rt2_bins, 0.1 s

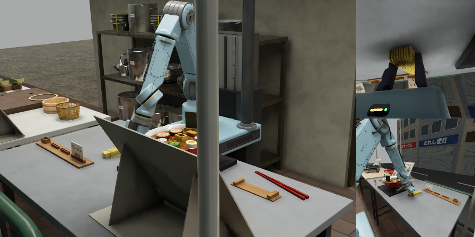R 518 130 17, 38 -5 -92, 14 99 0, 35. Base. Camera 1310 1266 540, -64 -71 -29, -74 67 -3

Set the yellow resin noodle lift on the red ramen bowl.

0 128 128 130 128 128 128 192 128 128 128
